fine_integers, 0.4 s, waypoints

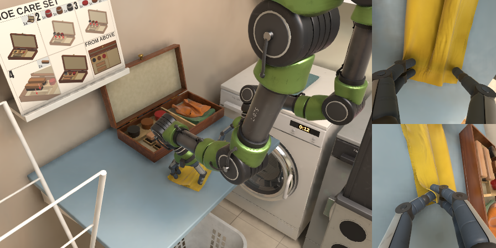R 444 -120 908, 46 52 -72, 84 0 54, 0, tips 0 -3 143, 12 1 147, -12 1 146. L 434 98 899, 6 -13 -99, -96 -27 -2, 73, tips 0 46 146, 12 -44 147, -12 -45 147. Base. Camera -179 808 1815, 53 -61 -59, -75 -66 -1
44373,-11992,90780,18744,22052,11713,0,0,-253,14281,1152,126,14713,-1151,75,14589,43357,9793,89892,24450,-18478,1895,7272,0,4552,14552,1151,-4382,14670,-1152,-4478,14668,0,0,0

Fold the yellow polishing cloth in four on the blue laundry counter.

44334,-11994,90763,18660,22128,11772,2677,0,-2609,14583,1152,2168,14614,-1151,2427,14655,43334,9781,89910,24401,-18680,1985,7283,0,4557,14547,1151,-4421,14671,-1151,-4442,14672,4,-13,3
